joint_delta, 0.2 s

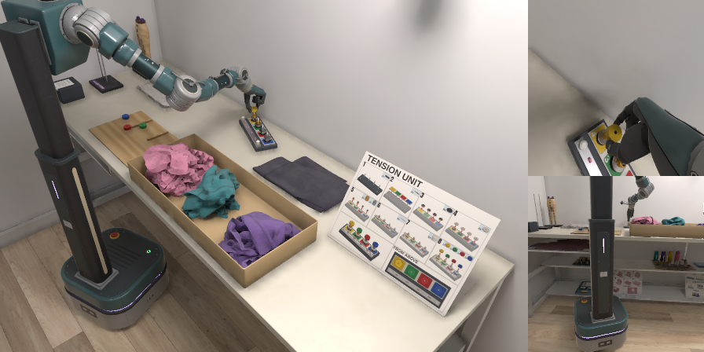R joints 22 46 -21 70 38 -48 18, 591 -437 885, -1 0 -100, 97 -25 -1, 14, tips 15 27 124, 15 68 125, 7 45 62, -10 43 56, -22 42 51. Torso joints 852. Base. Camera -909 -1329 1827, 70 39 -60, 49 -87 0

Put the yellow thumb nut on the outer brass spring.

R502495498489499507496486t502517495i503484495m500500500r500499500l501500500 B500500500
